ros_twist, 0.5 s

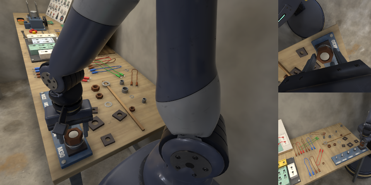R 330 141 72, 1 0 -100, 24 97 0, 59. Base. Camera 14 225 483, 55 -59 -59, -65 -75 15

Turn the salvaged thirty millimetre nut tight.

twist: {linear: {x: 0.001, y: -0.001, z: 0.000}, angular: {x: 0.01, y: -0.01, z: 0.00}}
gripper: {position: 0.036}
cmd_vel: {linear: {x: 0.000, y: 0.000}, angular: {z: 0.000}}
